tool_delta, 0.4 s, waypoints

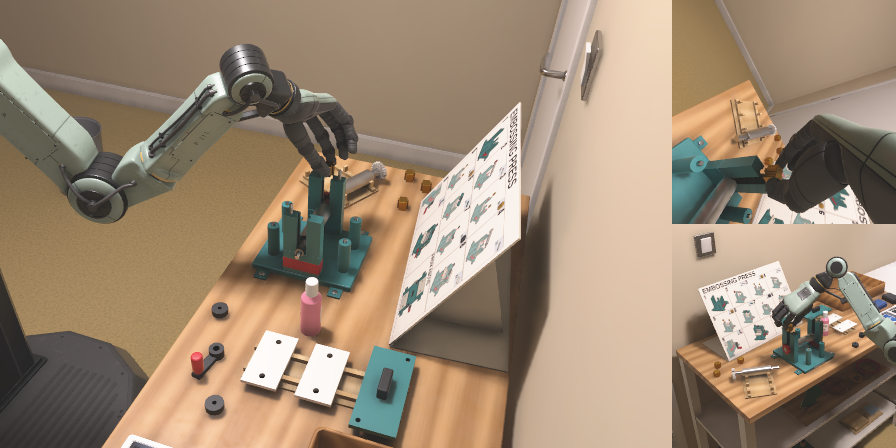R 19 601 963, 49 86 -12, 29 -3 96, 23, tips 27 40 148, 27 76 150, 6 88 150, -16 89 145. Camera 774, 3 61 79, 100 -5 0

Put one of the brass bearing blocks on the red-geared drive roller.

R505499508496500501485t501511497i499490497m501501500r500500500
